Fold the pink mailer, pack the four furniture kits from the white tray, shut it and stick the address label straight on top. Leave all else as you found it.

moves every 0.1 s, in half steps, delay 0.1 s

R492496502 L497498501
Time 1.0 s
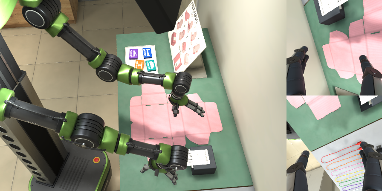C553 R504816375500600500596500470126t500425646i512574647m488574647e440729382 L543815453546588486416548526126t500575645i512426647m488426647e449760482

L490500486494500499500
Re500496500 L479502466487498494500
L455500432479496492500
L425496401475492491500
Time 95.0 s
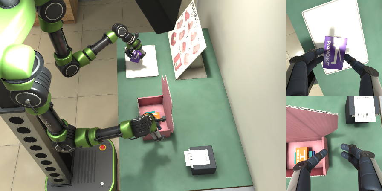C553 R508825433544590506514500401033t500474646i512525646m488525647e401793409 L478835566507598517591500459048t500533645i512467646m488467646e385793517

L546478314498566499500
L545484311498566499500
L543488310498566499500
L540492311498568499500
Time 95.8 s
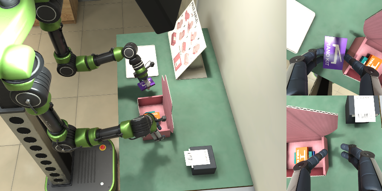C553 R508825433544590506514500401033t500474646i512525646m488525647e401793409 L491830507517598508539501408048t500533645i512467646m488467646e391793519

L531516319496552507500
L533534334495528511500
L527556373
L516570413
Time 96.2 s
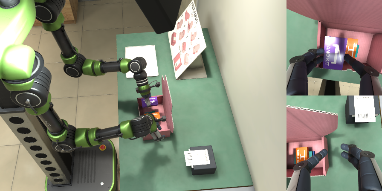C553 R508825433544590506514500401033t500474646i512525646m488525647e401793409 L496834479515599503513501401048t500533645i512467646m488467646e403792516

L507568455
L500554481
L499532494
hold
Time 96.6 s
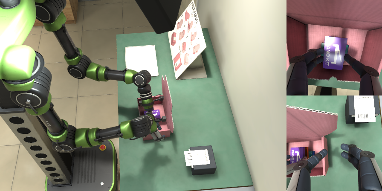C553 R508825433544590506514500401033t500474646i512525646m488525647e401793409 L497844471514599502513500401048t500533645i512467646m488467646e405792514

L500506500
hold
hold
hold
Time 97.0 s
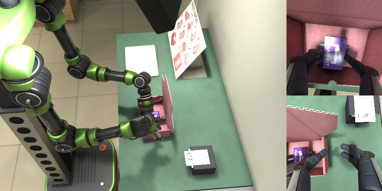C553 R508825433544590506514500401033t500474646i512525646m488525647e401793409 L497845470514599502513500401048t500533645i512467646m488467646e405792514

Lt500494499i500506499m500505499
Lt500499500i500501500m500501500
Lt500501500i500498500m500498500
Lt500502500i500497500m500497500
Lt500503500i500496500m500496500
Lt500506500i500495500m500495500
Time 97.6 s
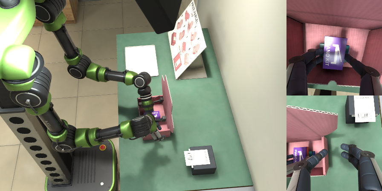C553 R508825433544590506514500401033t500474646i512525646m488525647e401793409 L497845470514599502513500401054t500535645i512464646m488464646e405792514

Lt500505500i500497500m500497500
Li500498500
hold
hold
L497494501
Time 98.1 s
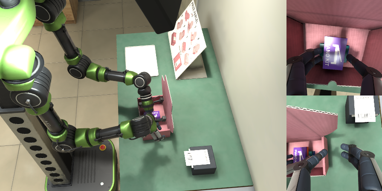C553 R508825433544590506514500401033t500474646i512525646m488525647e401793409 L497845471514599502513500401062t500540645i512461646m488461646e405792514

L497490501
L497490501
hold
hold
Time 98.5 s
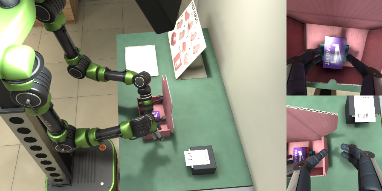C553 R508825433544590506514500401033t500474646i512525646m488525647e401793409 L497844471514599502513500401062t500540645i512461646m488461646e405792514

hold
L500496500
R497488501e503490499 L500488500e504488498
R497472501e503472499 L500470500e503472499
R497452501e503456499 L497452501e503456499
R497442501e504446500 L497440501e503446499
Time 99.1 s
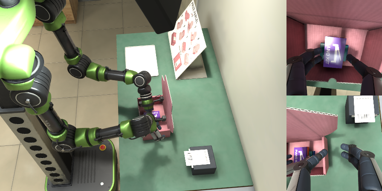C553 R508823433544590506514500401033t500474646i512525646m488525647e401790409 L497841470514599502513500401062t500540645i512461646m488461646e405788514

R497440501e503444499 L497440501e503444499
R500450500e503446499 L497450501e503446499
R500466500e502462501 Le503462499
hold
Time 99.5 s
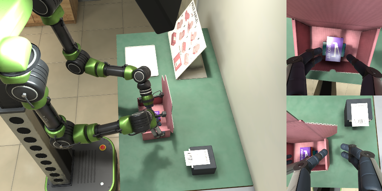C553 R508814433544590506514500401033t500474646i512525646m488525647e401781409 L497832471514599502513500401062t500540645i512461646m488461646e405780514

R497494501
R497498501
hold
hold
R512496496495492497500t500492500i500508500m500507500 L486484529502508497500t500495500i500505500m500505500
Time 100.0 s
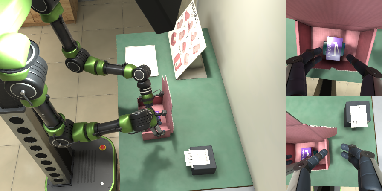C553 R508813433544590506514500401033t500474646i512525646m488525647e401781409 L497832471514599502513500401062t500540645i512461646m488461646e405779514

R529492492490482494500i500509500m500508500 L474470561507516493500
R546488486483468489500t500493500 L464454603511528486500t500495500i500505500m500505500
R554488485477456488500i500503500 L462442629516536482500t500494500i500505500m500505500
R554488485472446485500 L471436645518544478500t500499500i500501500m500501500
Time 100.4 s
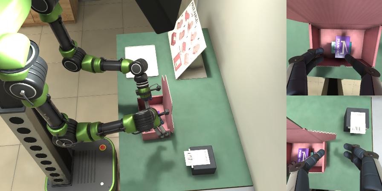C553 R514812431547588506528492404049t500466646i512533646m488532647e408780410 L493826483521598504501504400051t500534645i512467646m488467646e398780518

R549490486468440483500 L487434645522548476500
R540492489467436482500 L514438636524556473500
R528494494467434482500 L541442623529566469500
R518496497467434482500 L577450603532574464500
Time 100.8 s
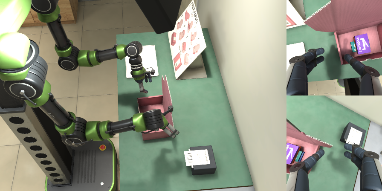C553 R521810429553584508556472422050t500466646i512533646m488533647e417778410 L494816506537593507473518405051t500534645i512467646m488467646e394781519

R510498504470438484500 L605458577533578462500
R503504525483450497500 L603474536522570472500
R499510547496464510500 L581488494510558487500
R495512558506478518500 L548504457496540502500
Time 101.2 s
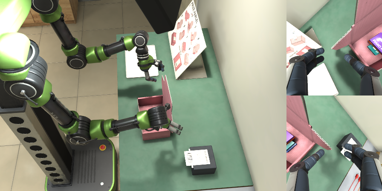C553 R523811432553583514575461446050t500466646i512533646m488533647e422777411 L510811514554584501444536425051t500535645i512467646m488467646e407779521

R493512557507488519500 L524512439491524511500
R491508541506494513500 L508510449
L500506469
R495500508
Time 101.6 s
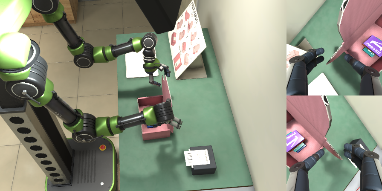C553 R522813439546587520580469449050t500466646i512533646m488533647e426776412 L514813506549587492435531431051t500535645i512467646m488467646e413778520

hold
hold
hold
hold
Rt500504500i500496500m500495500 L497498501t500496500i500504500m500504500
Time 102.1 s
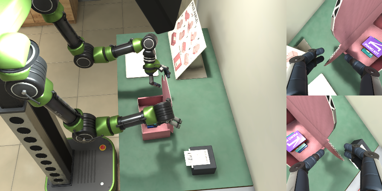C553 R522813440545587520580470449050t500466646i512533646m488533647e426776412 L513813505549587492435530431051t500535645i512467646m488467646e413778520

Rt500505500i500495500 Li500505500
Rt500505500m500494500 Lt500496500i500505500m500504500
Rt500505500i500495500m500494500 Lt500496500i500505500m500504500
Rt500505500i500495500m500494500 Lt500496500i500505500m500504500
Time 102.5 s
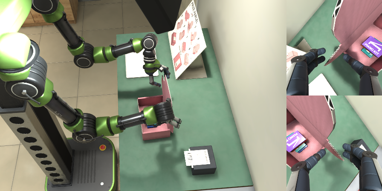C553 R522813440545587520580470449040t500471646i512529646m488527647e426776412 L513813505549587492435530430043t500531645i512471647m488470646e413778520

Rt500505500i500495500m500494500 Lt500496500i500505500m500504500
Rt500505500i500495500m500494500 Lt500496500i500505500m500504500
Rt500505500i500495500m500494500 Lt500496500i500505500m500504500
Rt500505500i500496500m500494500 Lt500496500i500505500m500504500
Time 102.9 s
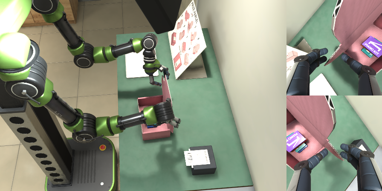C553 R522813440545587520580470449028t500477646i512523646m488520647e426776412 L513813505549587492435530430032t500526645i512477646m488475646e413778520

Rt500505500i500495500m500494500 Lt500496500i500505500m500504500
Rt500505500i500496500m500494499 Lt500496500i500505500m500504500
Rt500505500i500496500m500494499 Lt500496500i500505500m500504500
Rt500505500i500495500m500499499 Lt500496500i500505500m500504500
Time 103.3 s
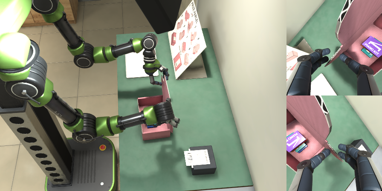C553 R522813440545587520580470449016t500483646i512517646m488515647e426776412 L513813505549587492435530430022t500521645i512483647m488480646e413778520

Rt500501500 Lt500496500i500505500m500504500
Ri500495500 Lt500496500i500505500m500504500
Rt500499499i500495500 Lt500496500i500505500m500504500
Ri500495500 Lt500496500i500505500m500504500
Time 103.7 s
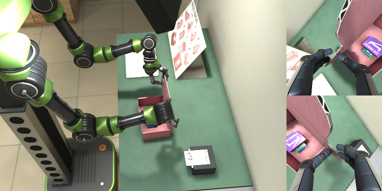C553 R522813440545587520580470449013t500484646i512512646m488515647e426776412 L513813506549587492435530430013t500516645i512489647m488484646e413778520

Ri500495500 Lt500501500i500505500m500499500
Ri500495500 Li500505500
Ri500500499 Lt500494498i500503498m500505498
Rt500506498i500497498m500495498 Lt500488495i500506496m500510496
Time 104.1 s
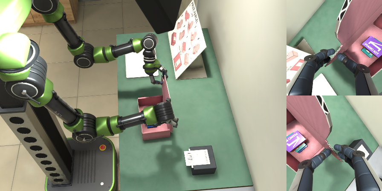C553 R522813440545587520580470449010t500483645i512506646m488515646e426776412 L513813505549587492435530431009t500515645i512495646m488484646e413778520

Rt500512496i500493497m500491497 Lt500486494i500507495m500512496
R497498501500502500500t500515494i500490496m500488496 L498498499499498502500i500506497m500512496
R492498502501512503500t500511495m500489496 L493498496496488502500t500489495i500507497m500512496
R483498504504524505500t500511495i500493496m500488495 L486496492495476504500t500489496m500511496
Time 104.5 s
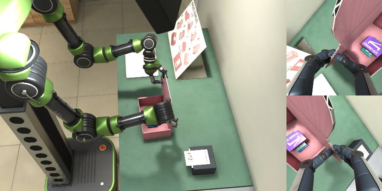C553 R522813440545587520580470448002t500489643i512503644m488512646e426776412 L513813505549587492435530430001t500511643i512497644m488487645e413778520

R474498507509542508500i500493497 L476498485490458505500m500510496
R467498512515554510500t500510496 L469496481485446505500m500511496
R462498516521566508500 L466498474477434502500i500508496
R458500521528572508500i500491496m500487495 L464500471469428500500
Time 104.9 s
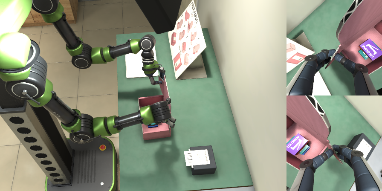C553 R518813441545588514568476431000t500491643i512503645m488512645e419778412 L510813504547588498451524416000t500508643i512496645m488487646e407779519

R459502524536574503500 L466502467464426494500i500510495
R461504525540574499500t500507497i500489494m500489496 L469504467461426490500
R464506527536578492500i500488494m500492497 L473506464468422483500t500493497i500513494
R468506529528582485500 L477508462475418480500m500507498
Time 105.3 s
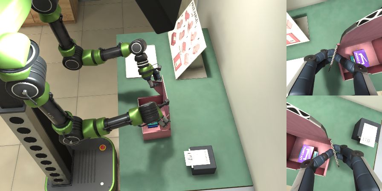C553 R513814444548587510535492407000t500491643i512505645m488508644e405780411 L506813500549587502490508401000t500508643i512494645m488490645e393781519

R472506530521578482500i500486493m500495498 L482506465483422478500i500514493
R477504526516568482500m500496499 L484506469489432479500i500515493m500505498
R475508517514546478500i500485492 L480508476493454474500
R472514511512526470500i500484492 L474514481497474467500
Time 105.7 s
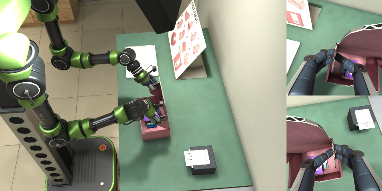C553 R509815447557582497493501400000t500491643i512506646m488507644e392781408 L503815495554582517531499405000t500508643i512494646m488492644e382781521

R461522502508506458500 L464522487503494457500i500516492m500504499
R453528496505492451500m500497499 L454530490507508450500m500503499
R453534492500482448500i500483491 L453534496513518449500
R458536488496478450500i500482491 L455536500515524453500i500518491
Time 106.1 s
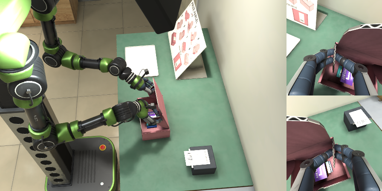C553 R504818447573568498490508401000t500491643i512507646m488507644e378779403 L498818494570568520535492407000t500508643i512493646m488492644e369778526

R466534486493478455500t500507497i500481490m500498499 L463534503517524458500
R472530488493482462500 L472530504517518466500
R480524490493486470500 L478526505515514472500
R484522492495488474500 L482524503513512475500
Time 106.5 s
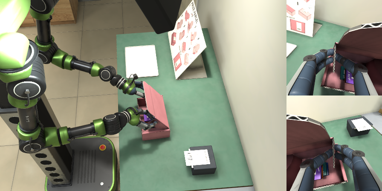C553 R499822446587549505502506400000t500491643i512506646m488507644e370777402 L493822494586549516522493403000t500508643i512493646m488492644e361776529

R487518494497490479500 L486518503510510480500t500493497i500518491m500502500
hold
R496506500498496492500 L496506500
hold
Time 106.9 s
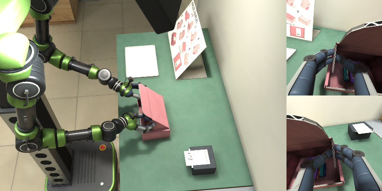C553 R497825444591540508507504400000t500491643i512506645m488507644e368776403 L491824495591540514517496402000t500508643i512494645m488492645e359775529

L499502497
hold
hold
R498500499493490500500t500505498i500485492m500498500
R498500496488484500500t500502499i500494497m500499500
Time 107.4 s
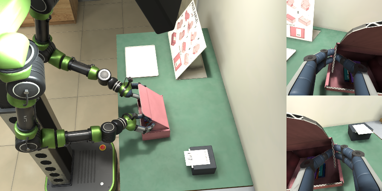C553 R497825444592539509508503400000t500491643i512506645m488507644e368776403 L491825495591539514517496402000t500508643i512494645m488491645e359775529

R496500495488484500500t500499500i500501500m500501500 Li500518490m500503499
R490496496t500498500i500502500m500502500
R471488494495496504500t500497500i500502500m500503500
R447476490493498507500t500496500i500503499m500504500
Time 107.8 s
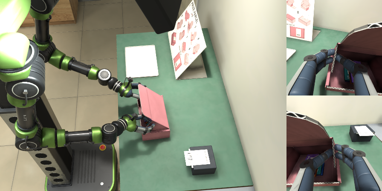C553 R497825444591540513515498401003t500489643i512509646m488509645e367776404 L491825495591539514517496401000t500508643i512495645m488491645e359775529

R426464489475492506500t500487501i500515499m500513500
R419454490454482497500t500481502i500524500m500519502
R419448490430472487500t500485502i500518501
R426446489411462480500t500491501m500510501
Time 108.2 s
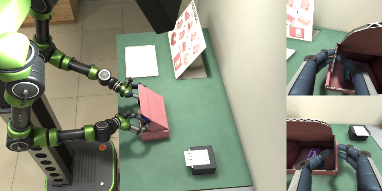C553 R485819442589543512521484404034t500474645i512526646m488524646e356772400 L491825495591539514516496401000t500509643i512495645m488491645e359776529

R443444493400458475500i500502500
R462442500394456474500
R483438515390456476500t500499500m500501500
R500432533392458477500
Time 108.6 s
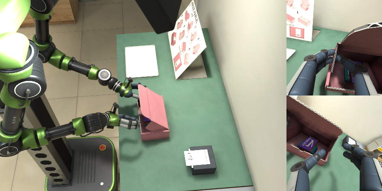C553 R476811442592538512535435433045t500469645i512531646m488530647e353768390 L491825495591539514516496401000t500509643i512495645m488492645e359776529

R514432549400464480500
R519436557412470483500
R518448554430478487500
R513462543450484490500
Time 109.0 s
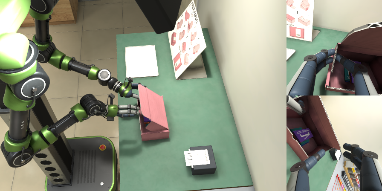C553 R478800450593534512536408485045t500468645i512531646m488530647e369774385 L491825494591539514516496401000t500509643i512495645m488492645e359775529

R508478529468490494500
hold
Lt500493497i500518489m500502499
hold
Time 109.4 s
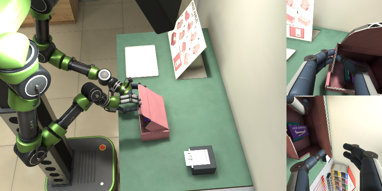C553 R479797455594533511533406504045t500468645i512531646m488530647e375776387 L491825495591539514516496401000t500509643i512495645m488492645e359775529

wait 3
R500500500
hold
hold
R508508503500502500500t500505500i500495500m500495500
R515518507500504500500
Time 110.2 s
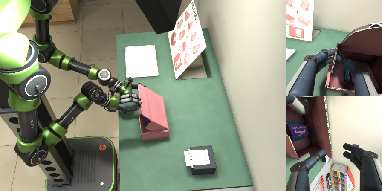C553 R480797455594534511533406504043t500469645i512530646m488530647e375776388 L491825495591539514516496401000t500509644i512495644m488492645e359775529

R524528510t500505500m500495500
R528532512501502503500t500505500i500496500m500495500
R526530511500500504500t500504500i500496500m500495500
R521522508500500507500t500504500i500496500m500495500
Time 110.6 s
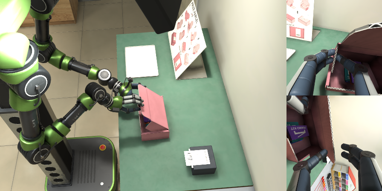C553 R484802457593535509535406504030t500476645i512524646m488522647e378777391 L491825495591539514516496401000t500509644i512495644m488492645e359775529

R512514503t500504500i500496500m500495500
Rt500504500i500496500m500495500
Rt500504500i500496500m500495500
Rt500504500i500496500m500495500
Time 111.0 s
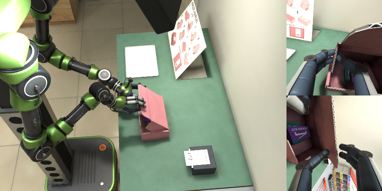C553 R486803457593537509536407504021t500480645i512520646m488517647e379778393 L491825495591539514516496401000t500509644i512495644m488492645e359775529

Rt500504500i500496500m500495500
Rt500504500i500496500m500495500
Rt500504500i500496500m500495500 Li500517490m500501500
Rt500504500i500496500m500495500
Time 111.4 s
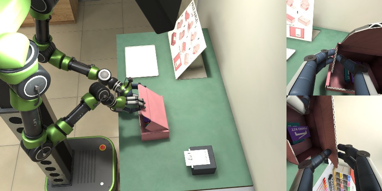C553 R486804457593537509537407504011t500485645i512515646m488512647e379778393 L491825495591539514516496401000t500509644i512495644m488492645e359775529

Rt500504500i500496500m500495500
Rt500504500i500496500m500495500
Rt500504500i500496500m500495500
Rt500499500i500496500m500500499
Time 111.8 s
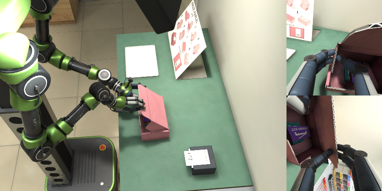C553 R486803457593537509537407504003t500489646i512510646m488508648e379778393 L491825495591539514516496401000t500509643i512495644m488492645e359775529

Rt500499500i500495500m500500499
Ri500495500
Rt500503499i500499499m500497499 L499500502504504500500t500497499i500509496m500501500
Rt500509496i500495497m500492497 L498500503512512500500t500501500i500501500m500501500
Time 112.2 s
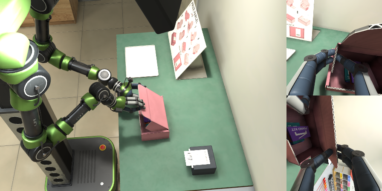C553 R486803457593537509537407504003t500488646i512508647m488508647e379778393 L491825495591539513516496401000t500509644i512495645m488492645e359775529

Rt500515493i500491495m500488495 L496500507513514501500t500501500i500499500m500498500
Rt500515493i500489495m500488495 L494498506t500502500i500497500m500497500
R497498501 L480490502504506500500t500503500i500496500m500495500
L457480494t500508500i500489500m500491500
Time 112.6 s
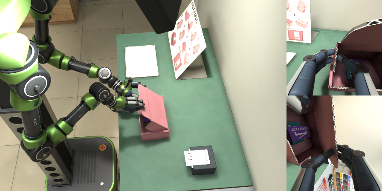C553 R486804457593537509537407504000t500491644i512507646m488507646e379778393 L489824495591539510510502401007t500514644i512491645m488488645e358775528

Rm500488494 L437472499501500506500t500519500i500480501m500483501
L431472516506494518500t500525501i500474501m500476501
L437474536508490529500t500527501i500471501m500472501
L466478573514484549500t500525501i500472501m500473501
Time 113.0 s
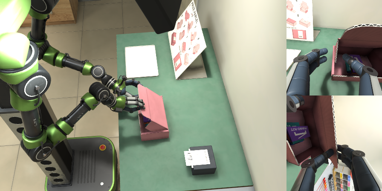C553 R485803457593537509537407504000t500491644i512507646m488507646e379778393 L480821497588545512511505401055t500538645i512466646m488465647e349771532

L502480614521476568500t500516500i500481500
L554484625526470580500
R501500498 L603484614526466582500
L645486574523468576500i500498500
